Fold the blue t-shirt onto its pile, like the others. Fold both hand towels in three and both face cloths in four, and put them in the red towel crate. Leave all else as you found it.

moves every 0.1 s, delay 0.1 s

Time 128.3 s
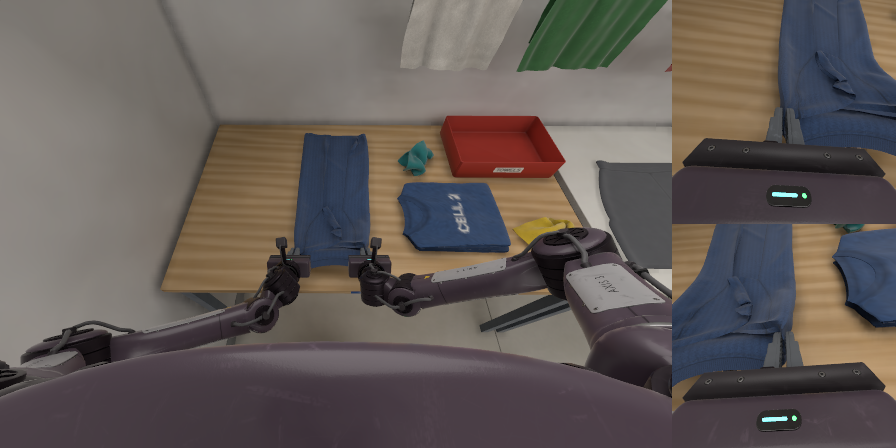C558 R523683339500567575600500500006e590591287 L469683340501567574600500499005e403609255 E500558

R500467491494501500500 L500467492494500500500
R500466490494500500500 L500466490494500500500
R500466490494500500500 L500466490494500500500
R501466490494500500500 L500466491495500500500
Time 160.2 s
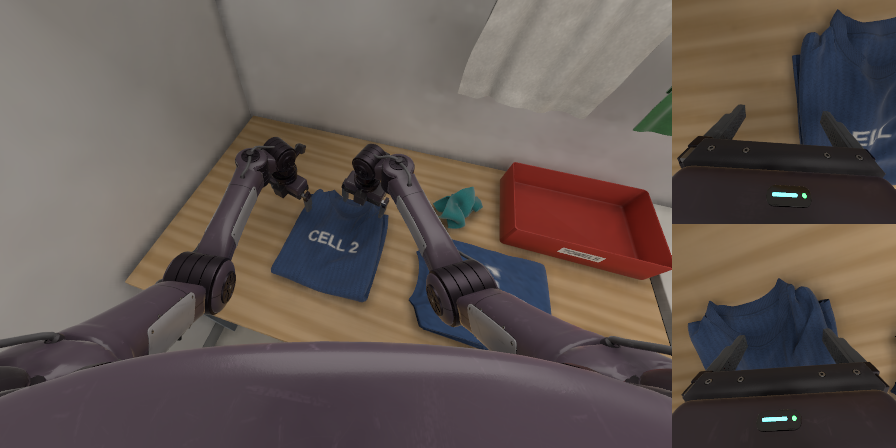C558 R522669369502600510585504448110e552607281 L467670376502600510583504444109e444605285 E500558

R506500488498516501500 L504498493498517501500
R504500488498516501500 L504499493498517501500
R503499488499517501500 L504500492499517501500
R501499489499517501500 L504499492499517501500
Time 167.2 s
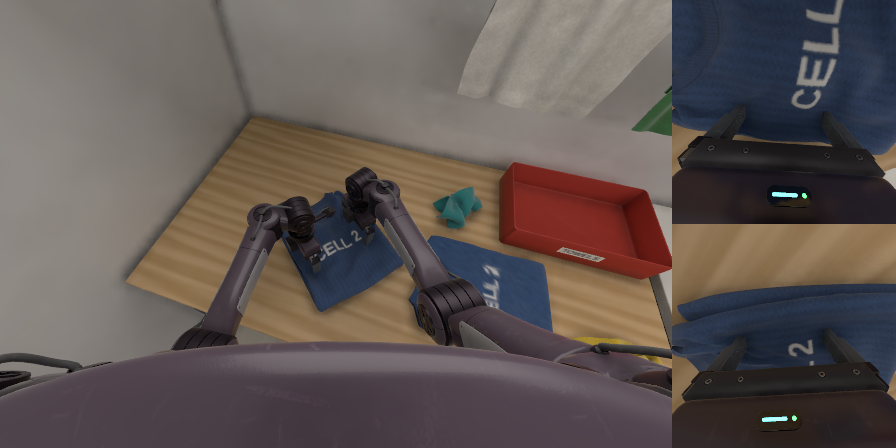C558 R517682358500600500553500415110e548612275 L479682335500600501553500415109e446620258 E500558

R493501504500487500500 L505502487500487500500
R492501504500487501500 L505502487499487500500
R492501503500487501500 L506502488499488500500
R492501502500487500500 L506502488500488500500
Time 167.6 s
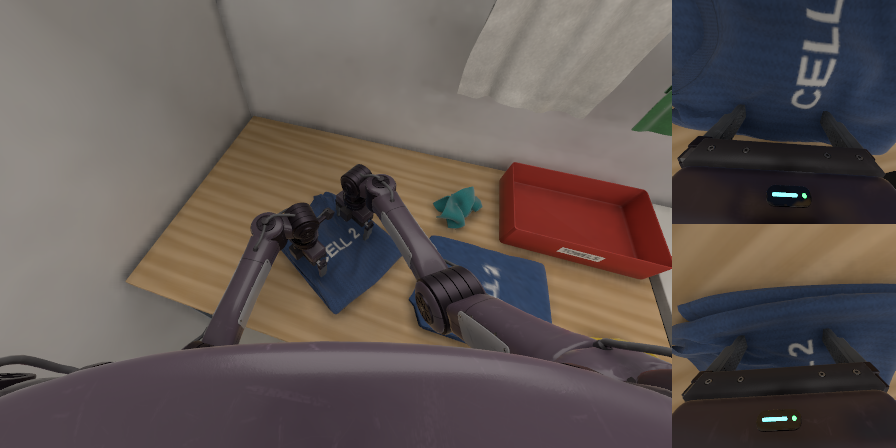C558 R513682361500600500568500427110e547609280 L481682330500600500569500427109e447622253 E500558

R492501502500487500500 L506502488500487500500
R491501502500487500500 L507502488500487500500
R491501502500487500500 L508502489500487500500
R491501501500487500500 L507502490499487500500
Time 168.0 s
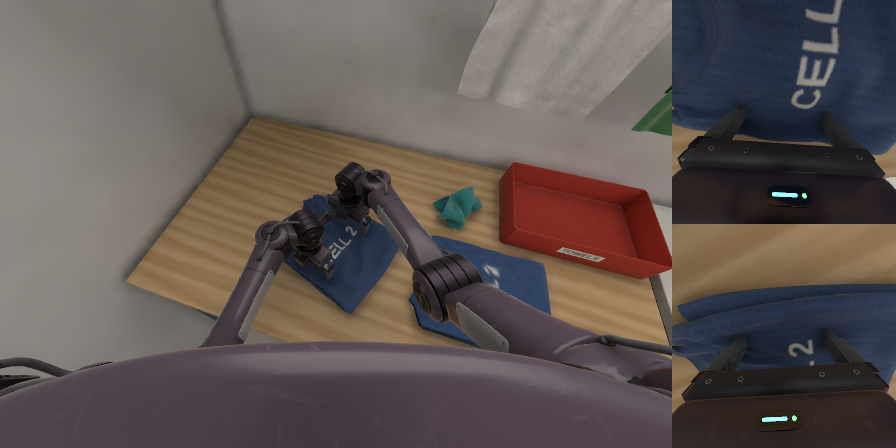C558 R510682362500600500581500442110e546605284 L484682326500600501581500442109e447623248 E500558

R490501501500487500500 L507502490499487500500
R490501500500487500500 L508502490500488500500
R491501500500488500500 L507502491500488500500
R492501499500490500500 L506502492500489500500
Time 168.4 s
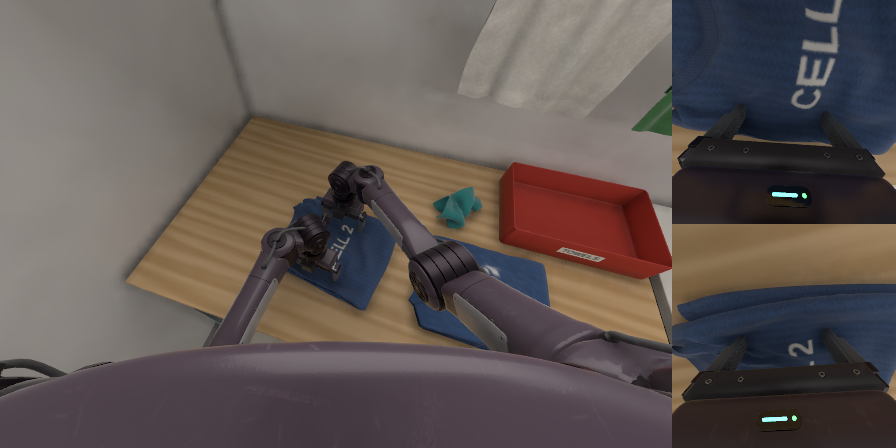C558 R506682363500600500591500458110e544602287 L487682323500600501591500458109e447623245 E500558

R493501498500492500500 L505502494499492501500
R495501498500494500500 L504502495499495500500
R497501499500496501500 L503502496500496500500
hold
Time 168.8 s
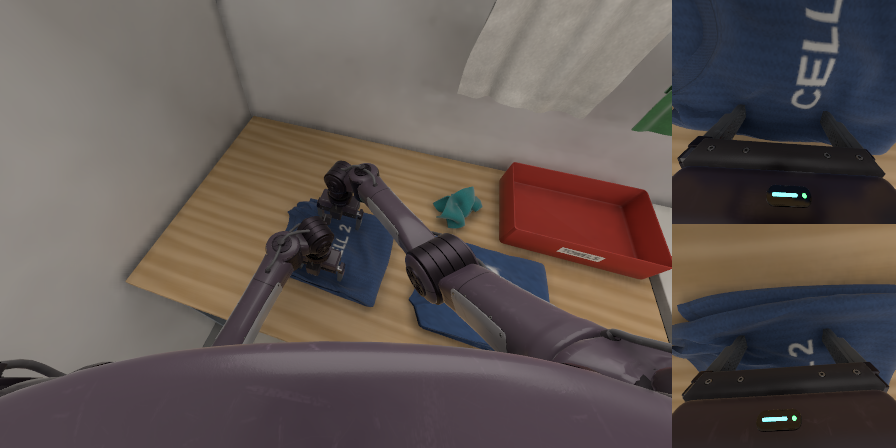C558 R504682364500600500595500468110e542599289 L489682322500600500595500468109e447623244 E500558

R499501498500499500500
hold
hold
R500495498 L500496498
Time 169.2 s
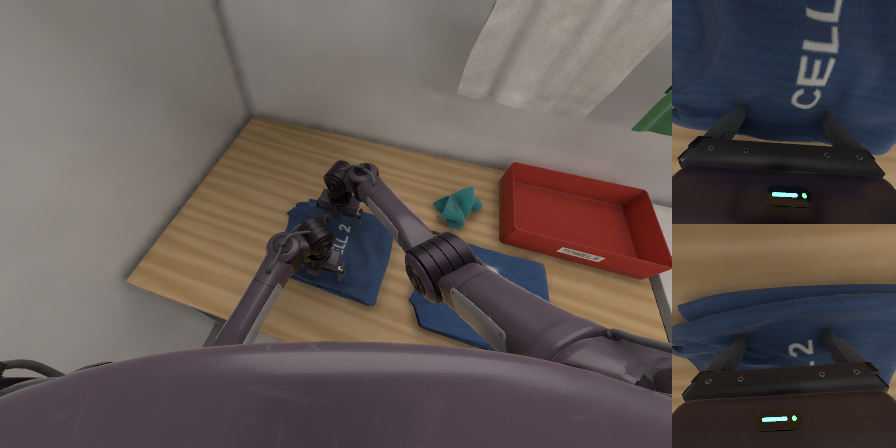C558 R503682364500600500595500469110e542599290 L489682321500600501595500469109e447623244 E500558

R500489499 L500489498
R501483500 L500484498
R501480500 L500481498
R501481499 L500482498
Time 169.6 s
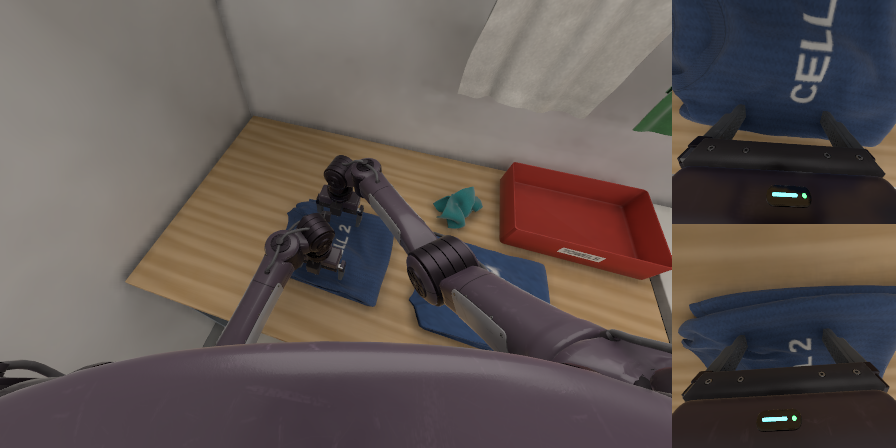C558 R504677364500600500595500469110e543600288 L489677321500600500595500469109e449623242 E500558

R501485499 L500485499
R500491499 L500491499
hold
hold
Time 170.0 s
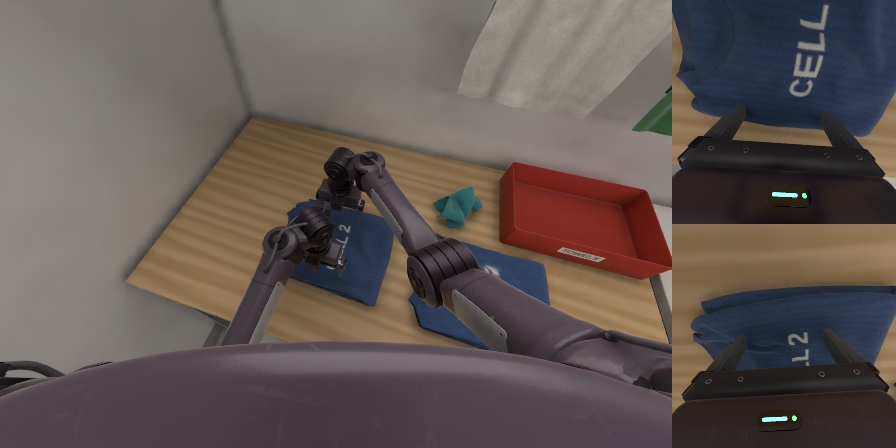C558 R504672364500600500595500469110e543600288 L489672321500600500595500469109e452623241 E500558

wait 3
R500499498
hold
hold
B500499500
B498492500
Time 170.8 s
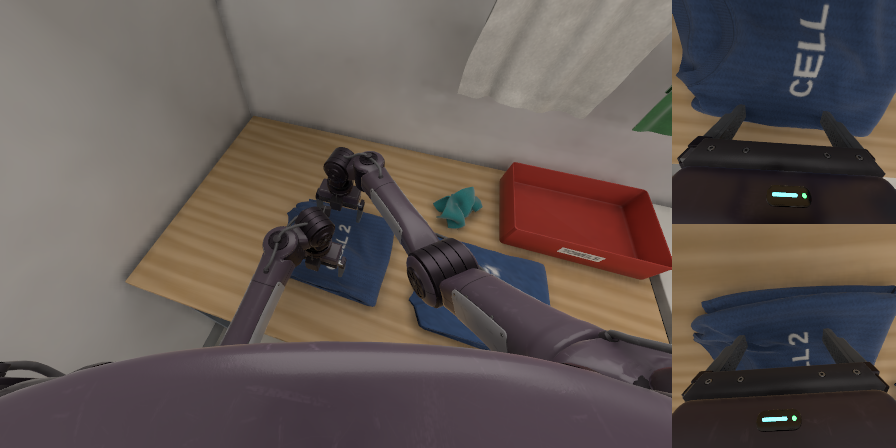C558 R503672364500600500595500469110e543600288 L489672321500600500595500469109e452623241 E500558

R501499498 B496480500
B493466500
B490455500
B489448500
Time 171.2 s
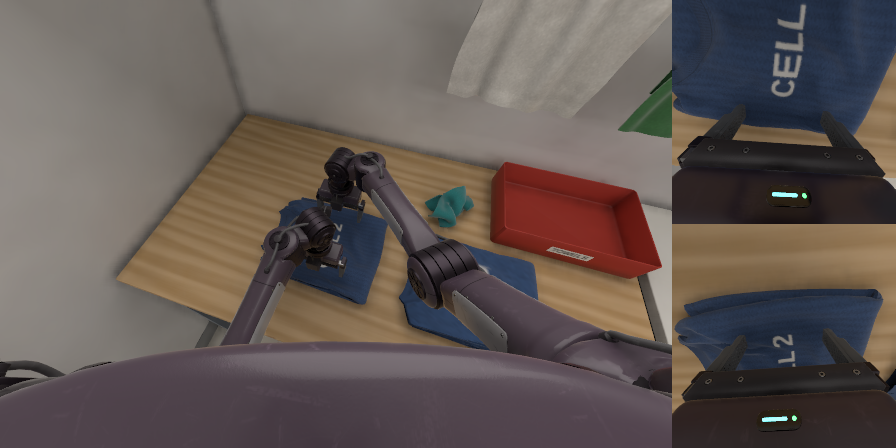C558 R505672364501600500595500469110e543601288 L491672320500600500595500469109e452623241 E500558

B489447501
L498500500 B490452501
B491460501
B494472500
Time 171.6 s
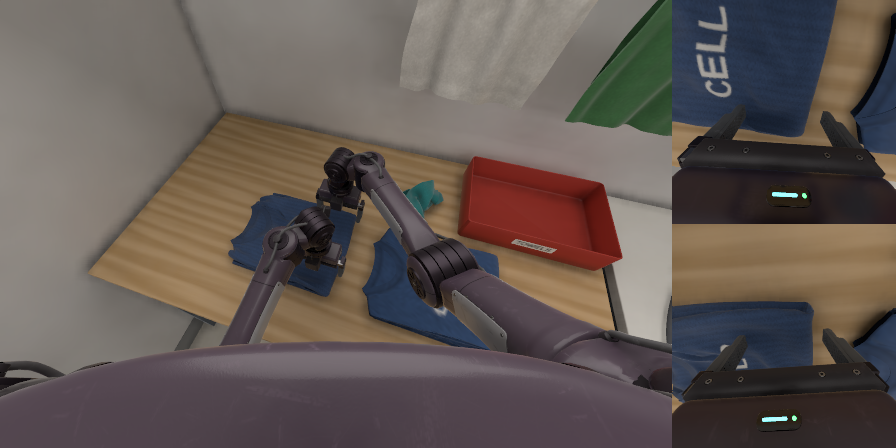C558 R503672364499600500595501469110e539601289 L488672321499600500595501469109e447623242 E500558

B497486500
hold
hold
hold
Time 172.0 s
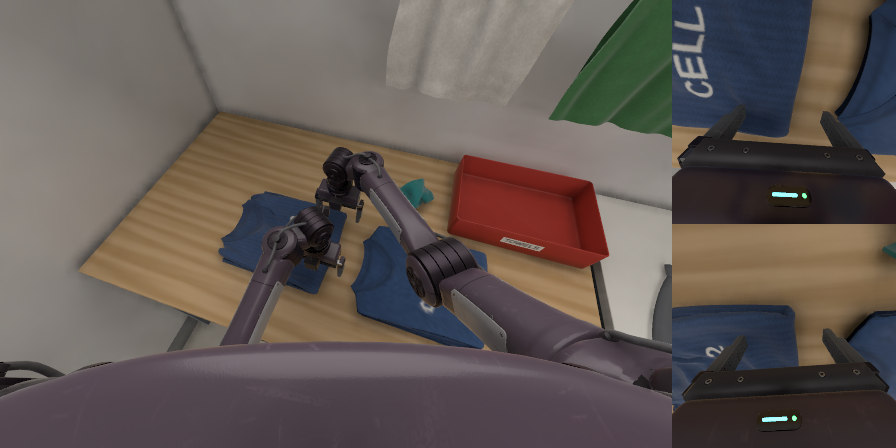C558 R503672364500600500595500469110e542600288 L488672321500600500595500469109e451623241 E500558

hold
hold
hold
hold
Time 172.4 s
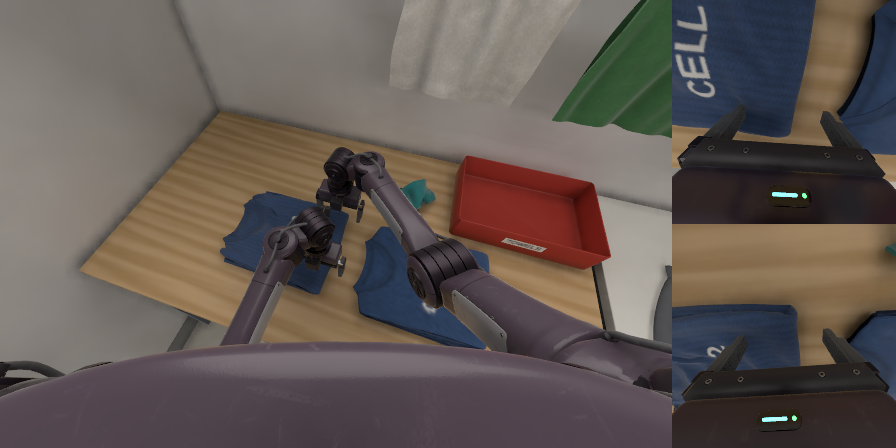C558 R504672364500600500595500469110e543601288 L489672321500600500595500469109e451623241 E500558

hold
hold
R500499498500500500460 L500499499500500500460
R501499498500500501460 L500500498500500501460
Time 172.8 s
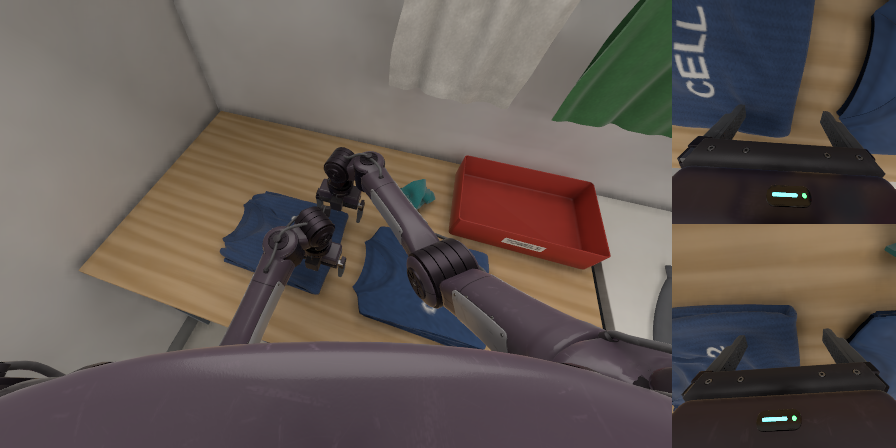C558 R504672364500600500595500469110e543601288 L489672321500600500595500469109e452623241 E500558

R501500498501500501460 L500501497501500501460
R501502497501500502460 L500502496501500502500
R501503496501500503460 L499503495501500503460
R501503496501500503469 L499504495501500503464
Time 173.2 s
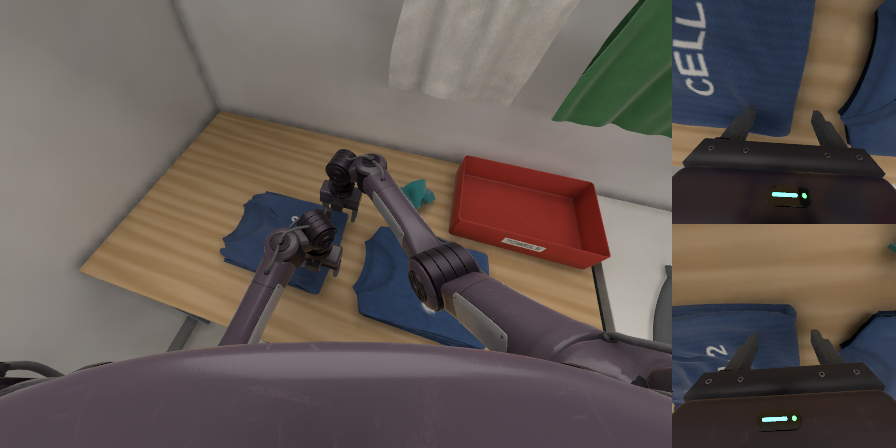C558 R504673364498600501595503469069e544602287 L489673320497600501595503469074e450623241 E500558

R500504496501500504500 L499505494501500503500
R500505496501500504500 L500505494501500503500
R501505496501500503500 L500505495501501503500
R500505497 L499506497
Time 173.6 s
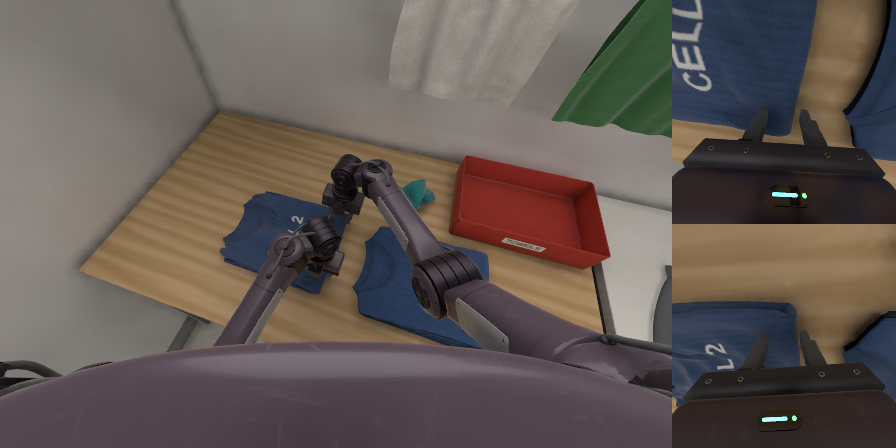C558 R504675362492600503595508469045e545604285 L489675318492600503595508469045e446623242 E500558

R500505498500500502500 L499506497500500502500
R500506498 L500505498
R501506498 L500505499
R501505499 L500506499
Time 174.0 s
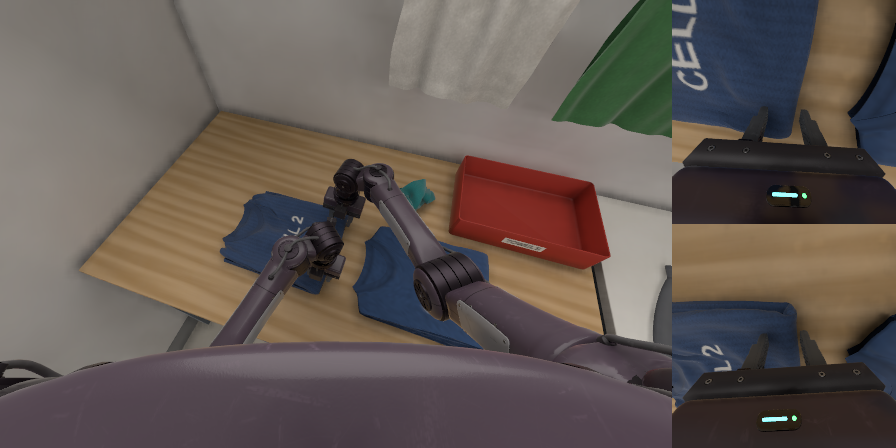C558 R504678362490599503595510469045e546605284 L489678317490599503594510469045e443623243 E500558

R500505499 L500507499
R500506499 L500507499
R501506499 L500506499
R501506498 L500506499
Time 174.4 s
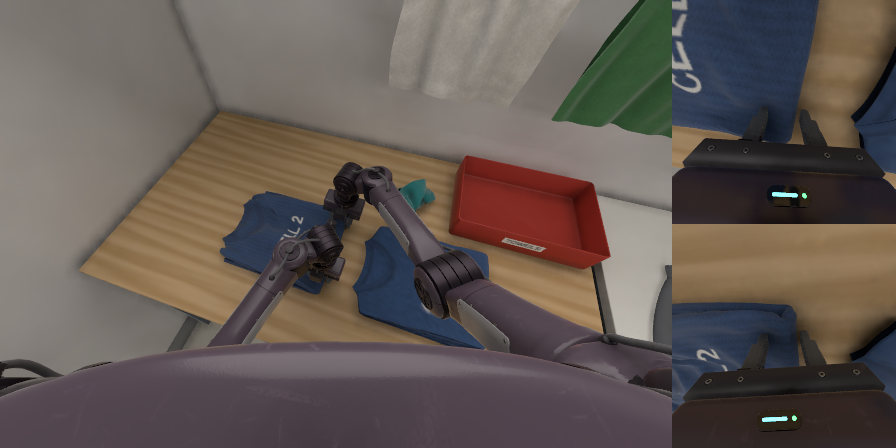C558 R504681362490599503595510469045e546604285 L489681317490599503594510469045e442623244 E500558

R500505498 L500505499
R500503499 L500503499
R500502499 L500502499
hold
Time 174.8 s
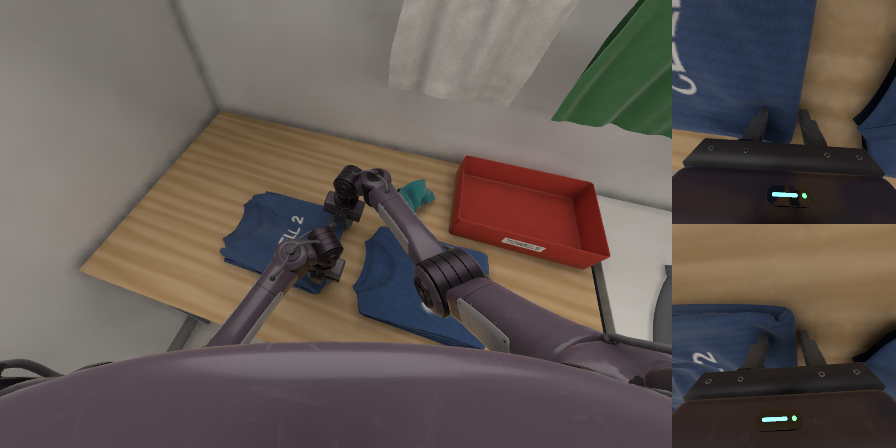C558 R504683362490599503595511469045e546604285 L489683317490599503594510469045e441623245 E500558

hold
R500501498500500499497 L500502499500500500497
hold
L500501499
R501501498500500500500
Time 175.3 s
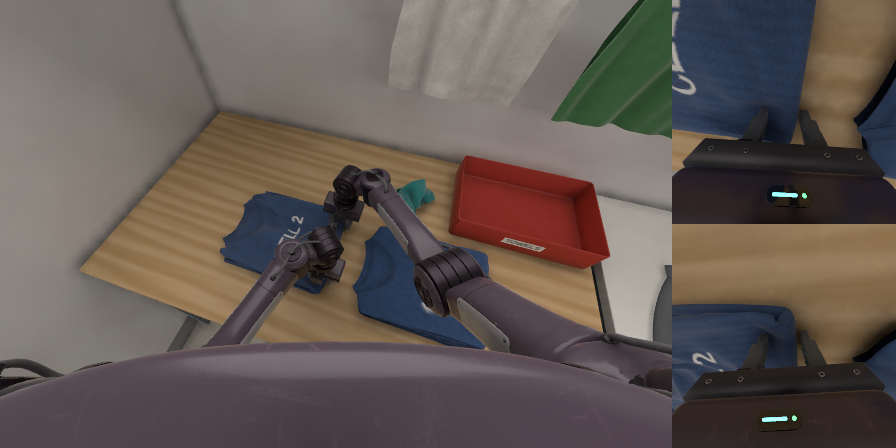C558 R504683362490599503595510469045e546604286 L489683317490599503594511469045e441623245 E500558

R501501498500500500497 L500501499500500499500
L500501499500500499497
R501501498500500499497
L501502499500500500497
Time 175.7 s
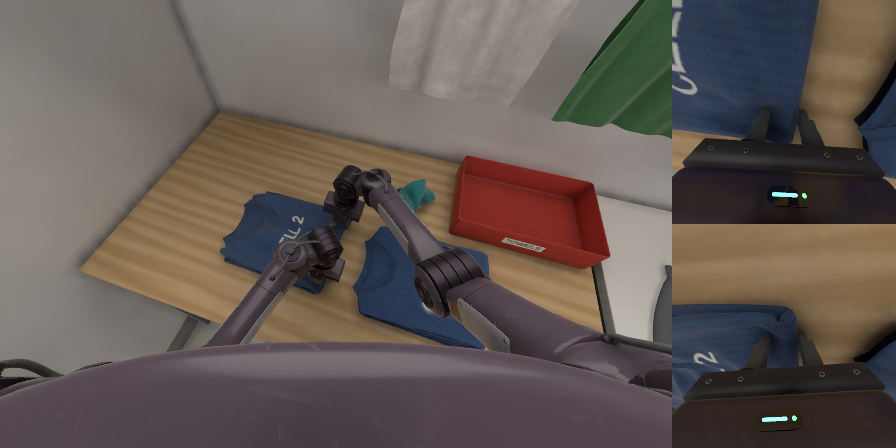C558 R504683362490599503594511469040e547604285 L488683317490599503594511469040e441623245 E500558

R502501498500500500497
L501501499500500499497
R502501498499500499497
L502502498500500499497
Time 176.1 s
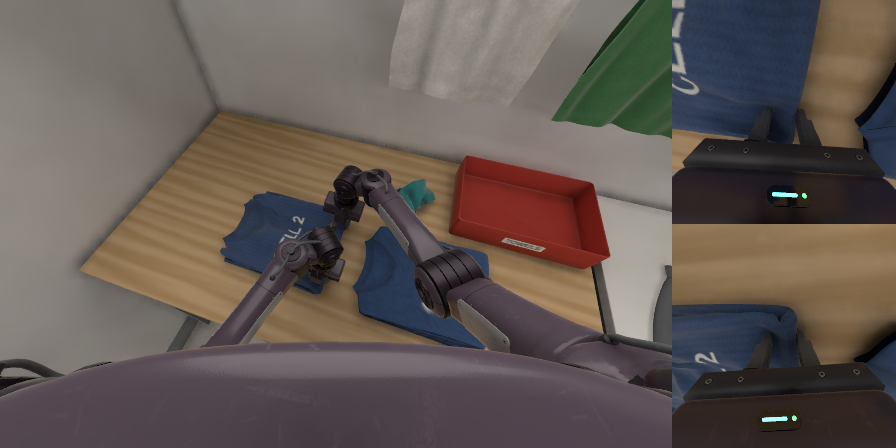C558 R504683363489599504594511469034e547604285 L488683318490599504594511469035e441623245 E500558

R502502498500500500497
L501502498500500500497
R502501497500501499497
L501502499499500500497
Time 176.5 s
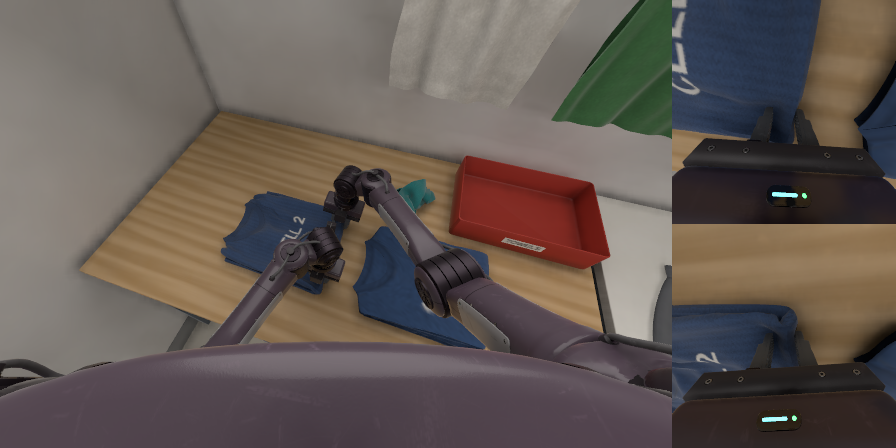C558 R504683363489599504595511469030e547604285 L489683317490599504594511469031e441623245 E500558

R501502498499500500497
L501502498500500499497
R501502498500500499497
R501501498500500499500 L501502498500500499497
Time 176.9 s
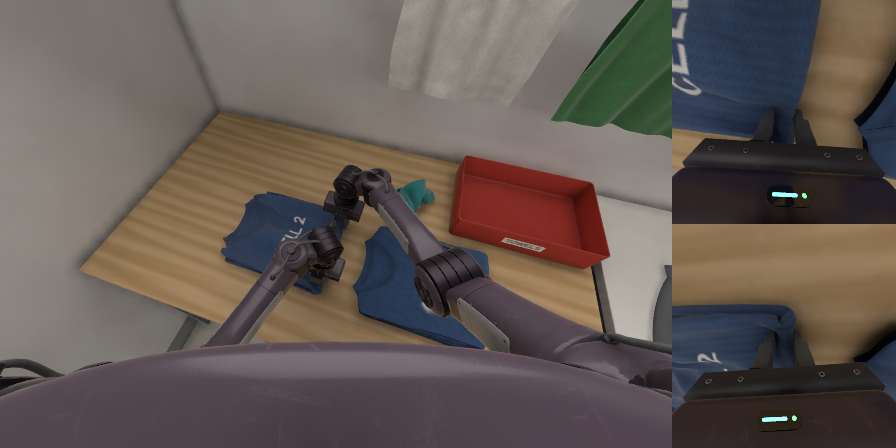C558 R504683363489599503594511469026e547604286 L488683318490599504594511469027e441623245 E500558

R502502497499500500497
L501502499499501500497
R501502498500500499497
L501502498500500499497
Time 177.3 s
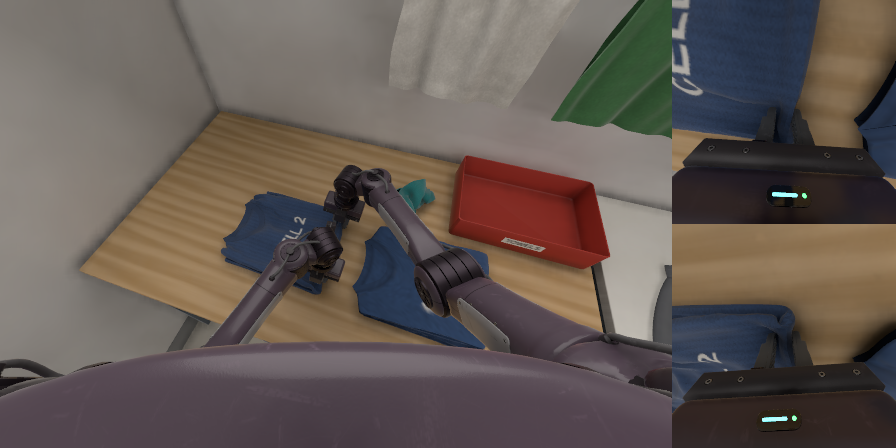C558 R504683363490599503594511469022e547604286 L488683318490599504594511469023e441623245 E500558

R501502498500500500497
L501502499500500500497
R501502498499500500497
L501502498499500499497
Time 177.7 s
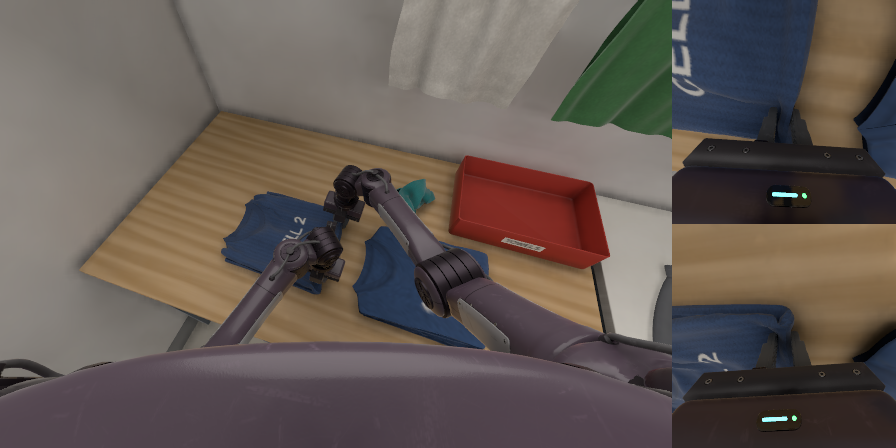C558 R504683363490599504594511469019e547604286 L489683318490599504594511469019e441623245 E500558

hold
L500503499500500500500
R500502498
L500502499
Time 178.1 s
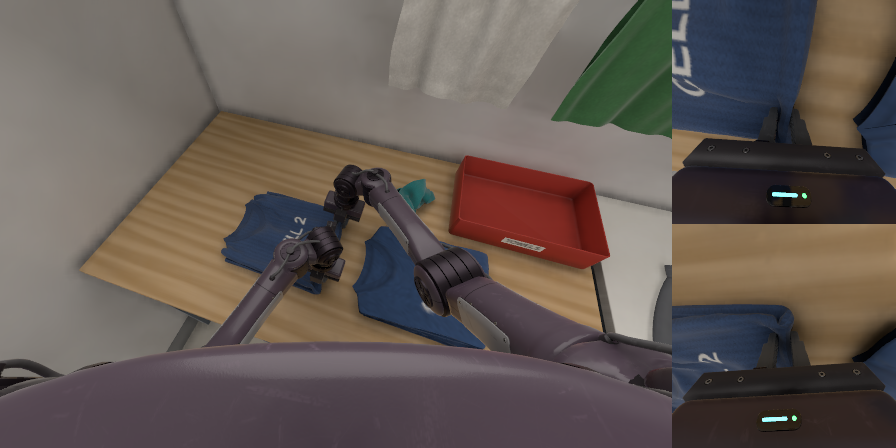C558 R504683363490599503594511469018e546604286 L488683318490599504594511469018e441623245 E500558

R499502498 L499502499
R498502499
L498502499
R498501499 L498502499500500500497
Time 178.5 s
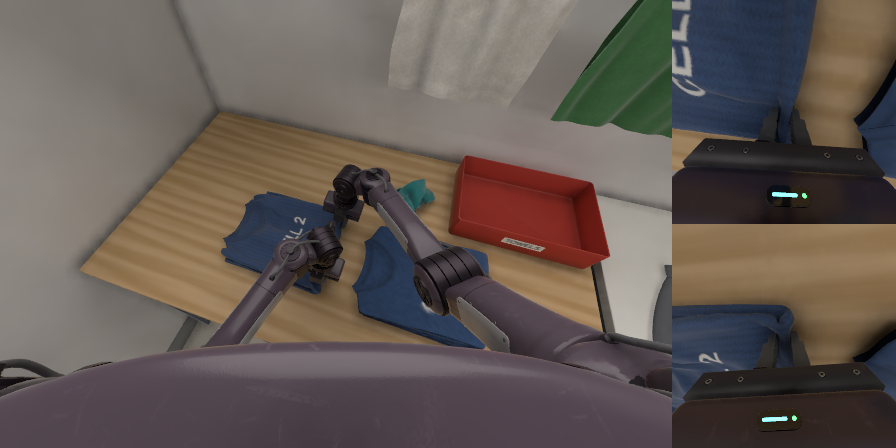C558 R503683363490599503594511469018e546603286 L488683318490599504594511469018e441623245 E500558

L498502499
R498501499500500500497 L497501500
hold
R497501498
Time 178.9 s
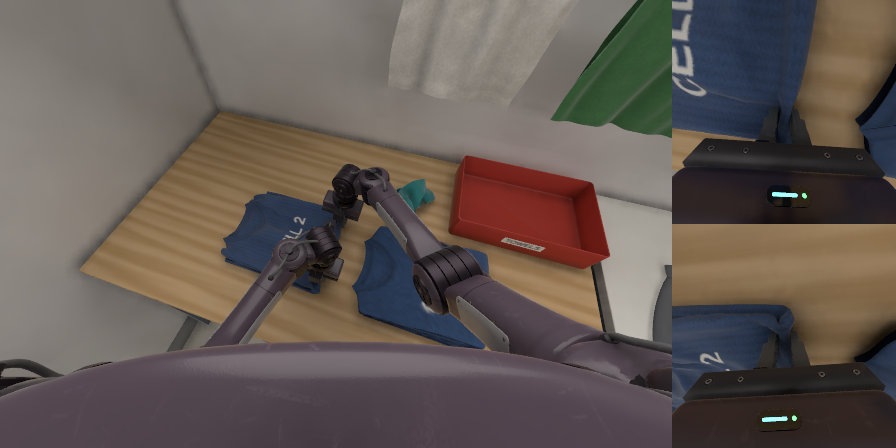C558 R503683363490599503594511469017e546603286 L487683318490599504594511469016e441623245 E500558

L497501499
R498501499
R498501499500500500497 L497501500500500500497
hold
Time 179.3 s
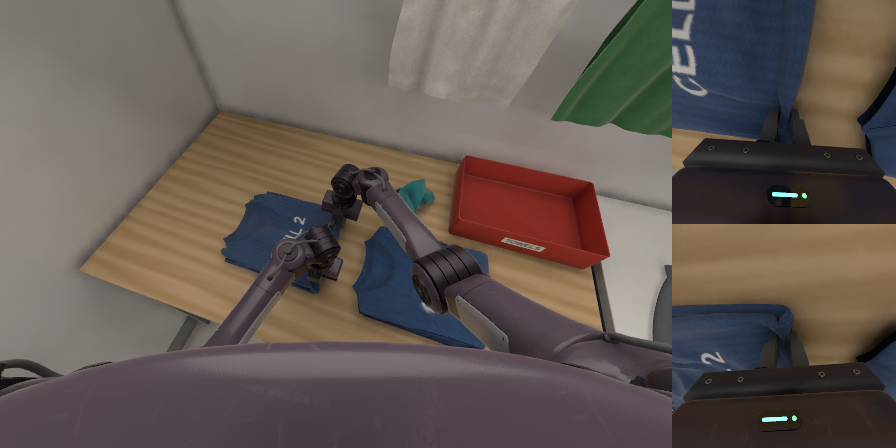C558 R502683363490599503594511469014e545603287 L487683318490599504594511469015e441623245 E500558

R499501499500500500497
hold
R500501498500500500497
hold
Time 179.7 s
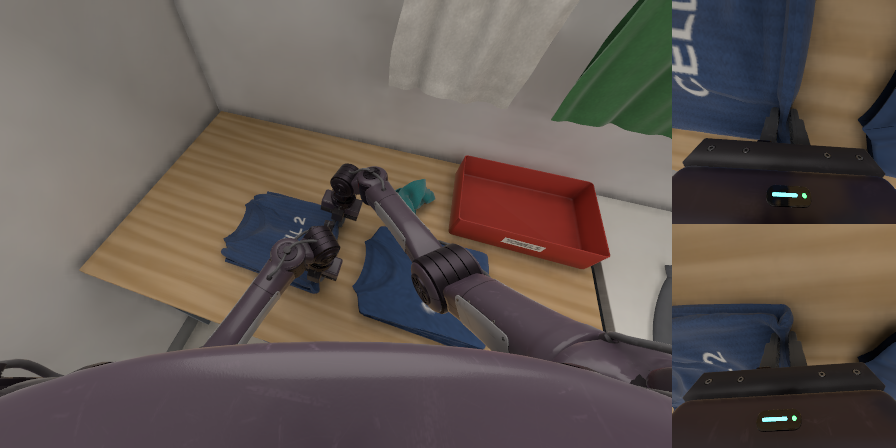C558 R502682363490599503594511469011e545603287 L487683318490599504594511469015e441623244 E500558

hold
hold
R501499498501500499495 L499499499500500500493
R501496498502500500495 L499496498501500500493
R500492498503500500500 L500492498503500500493
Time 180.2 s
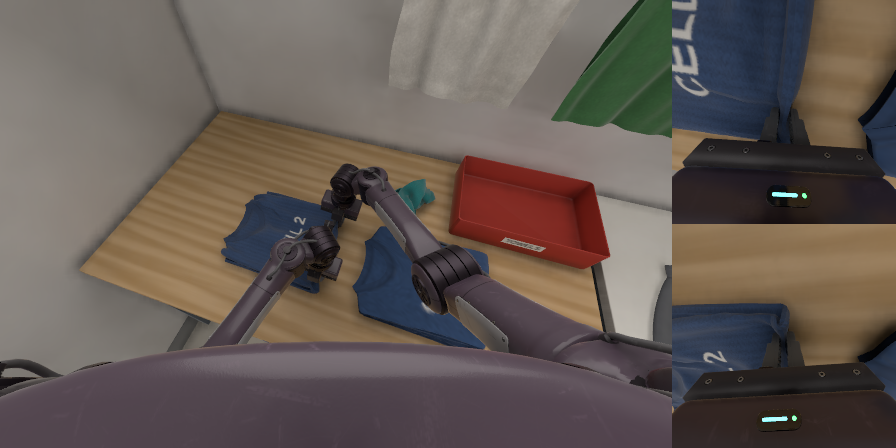C558 R502682363490599504594511469008e545603286 L487682318490599504594511469014e441623244 E500558

R500487497503500500500 L500488498504500501500
R501484497504500501500 L500484498504501501500
R501483497505501501500 L501483497504501501500
R500483498505501501500 L501483498505500501500
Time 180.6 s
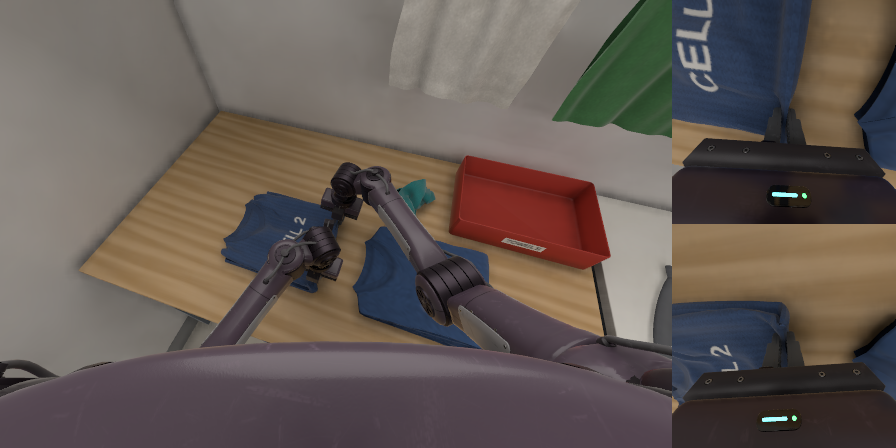C558 R502677362489599509594513469008e548607282 L487677317489599509594513469008e438623242 E500558

R500483498504500501500 L500483498505500500500
R501483498504501501500 L500483498504501500500
R501482498505501500500 L501483498504501501500
R501483498505501500500 L501483498505501501500
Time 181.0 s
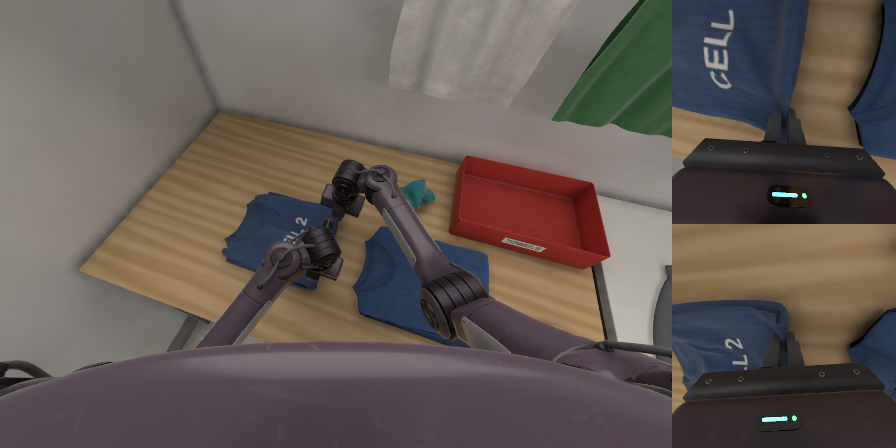C558 R502670362488598516594516469008e550611277 L487670317489598516594516469008e435623241 E500558

R500483498505500501500 L501484498505501501500
R500484498504500501500 L500485498504501501500
R500485499504501501500 L501485498504501501500
R500489499 L501489499503500501500
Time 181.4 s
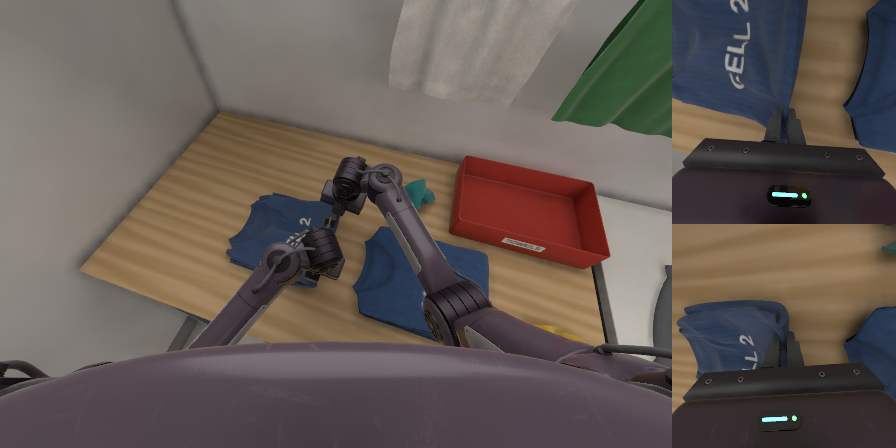C558 R502663361488597523593519470008e551613274 L487663316488597523593519469008e432622242 E500558

R501494498502500500500 L500493499
R501497499 L500496499501500500500
hold
hold
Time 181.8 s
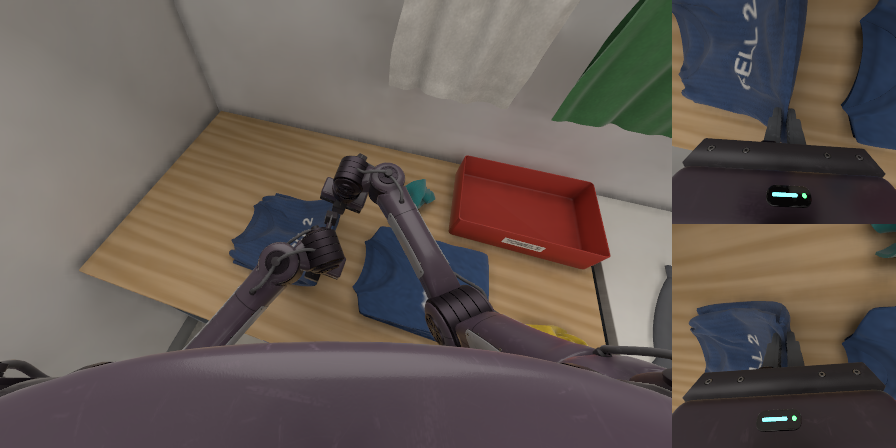C558 R502660361487596526593520470008e552614273 L487660316487596526593521469008e431622242 E500558

hold
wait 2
R500499500
hold
hold
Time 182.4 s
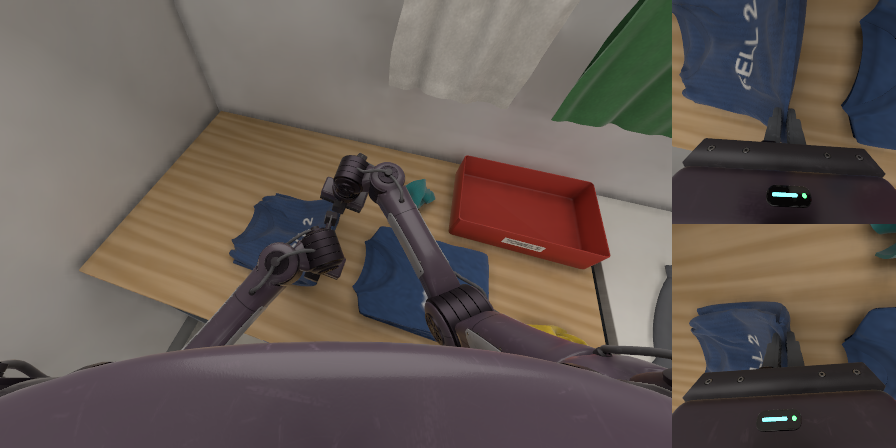C558 R502660361487596526593520470008e552613273 L487660316487596526593521469008e431622242 E500558

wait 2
R501498499
R501494499e498495499 L500494499e503495500
R500486499e498487499 L500486499e503487500
R500478498e499480501 L501479498e503481500
R500474498e498478502 L500474498e504480500
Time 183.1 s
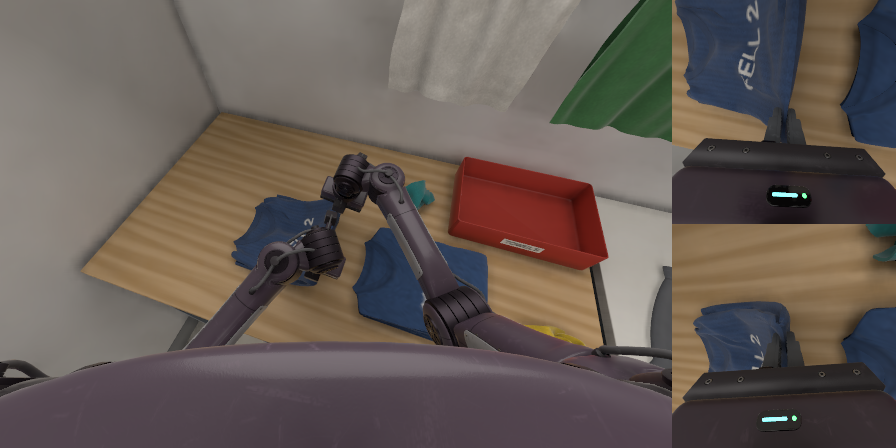C558 R502659361487596526593520470008e551614272 L487659316487596526593521469008e431622242 E500558

R500475499e498478502 L500474499e504480500
R500478499e500478502 L500478499e502480501
R501480499e501478502 L500480499e500479501
R501481499e501478502 L500481499e500479502
